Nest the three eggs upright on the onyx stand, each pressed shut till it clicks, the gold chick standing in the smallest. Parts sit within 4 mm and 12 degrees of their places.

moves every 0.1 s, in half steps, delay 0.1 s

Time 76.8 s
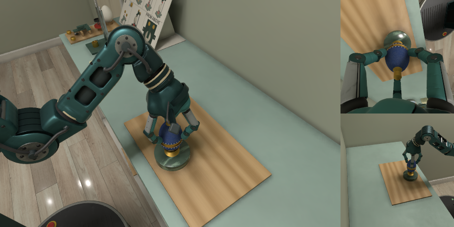C547 R494606334500600500407500536056t500464652i531518652m468518652e426580315

Rt500498500i502501500m499501500
Rt500497500i502501500m498501500
Rt500497500i503502500m497502500
hold
Rt500498500
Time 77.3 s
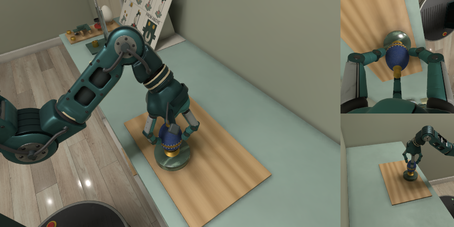C547 R494606334500600500407500536062t500461652i534520652m466520652e426581314

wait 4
R500486500
R500470500t500502500i498499500m502499500
R502452501t500507500i493496500m507496500
R499444502t500511500i490494500m510494500
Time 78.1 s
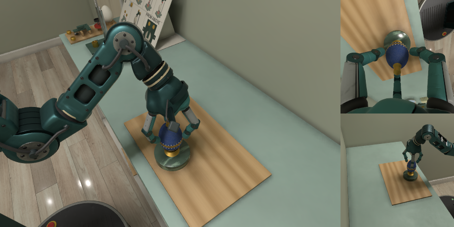C547 R494604334500600500407500536064t500459652i535520652m465520652e427580315

R499442502t500511500i490494500m510494500
R499448502t500511500i489494500m510494500
R500460500t500511500i489494500m510494500
R500474500t500511501i489494500m510494500
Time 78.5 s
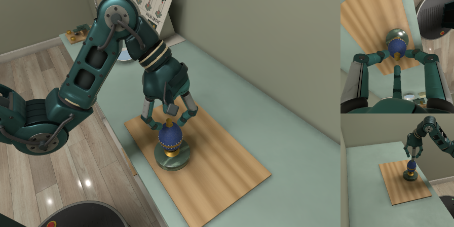C547 R494593334500600500407500536039t500472652i524514653m475514652e432577318

R500488500t500511501i490494500m511494500
Rt500505500i495497500m505497500
R500502500t500506500i495497500m505497500
R500504500t500506500i495497500m505497500
